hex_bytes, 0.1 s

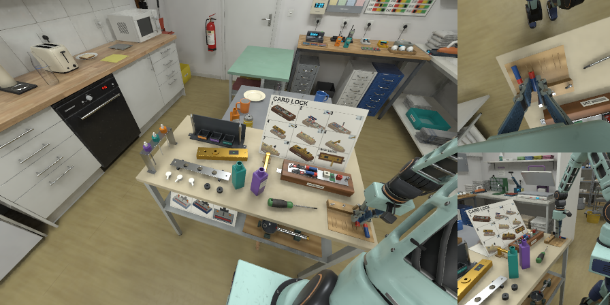R 486 636 257, 0 100 1, -94 -1 35, 12. Base. Camera 682, 0 73 68, 100 0 0

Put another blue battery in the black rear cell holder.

7B08727348037F88C4FFF800800800
